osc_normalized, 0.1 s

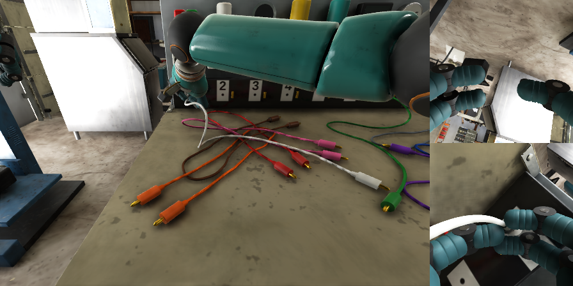R 721 67 40, 76 12 -64, 37 72 59, 0, tips 0 -6 127, 12 10 129, -12 0 128. L 501 336 130, 67 0 -74, -27 93 -25, 26, tips 0 22 130, 12 -21 131, -12 -21 131. Base. Head 0 29. Camera 190 0 193, 88 0 -48, 0 -100 0

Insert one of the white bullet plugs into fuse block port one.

[0.018, -0.001, 0.000, 0.000, 0.000, 0.000, 1.00, 0.000, -0.016, 0.009, 0.000, 0.015, 0.007, 0.000, 0.009, 0.007, 0.000, 0.000, 0.000, 0.000, 0.000, 0.000, 0.59, 0.000, 0.000, 0.000, 0.000, 0.000, 0.000, 0.000, 0.000, 0.000, -0.002, 0.000, 0.000, 0.000, 0.000]
